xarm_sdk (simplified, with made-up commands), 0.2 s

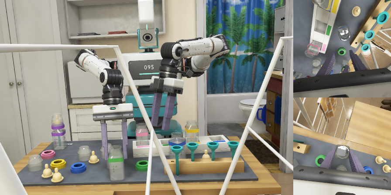R 695 -100 944, 34 5 -94, 13 -99 0, 49. L 596 44 1014, 14 -20 -97, 81 58 -1, 57. Base. Camera 1524 50 1285, -98 -5 -18, -4 100 -5
right.set_servo_cartesian([695.1, -99.9, 943.9, -179.8, -19.8, 7.2])
right.set_gripper_position(323)
left.set_servo_cartesian([595.9, 44.0, 1013.9, -179.7, 14.1, 125.8])
left.set_gripper_position(376)
base.move(0.0, 0.0, 0.0)

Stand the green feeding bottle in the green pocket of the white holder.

right.set_servo_cartesian([684.2, -91.1, 960.1, -179.8, -19.9, 7.2])
right.set_gripper_position(297)
left.set_servo_cartesian([643.6, 73.3, 1010.4, -180.0, 17.3, 138.5])
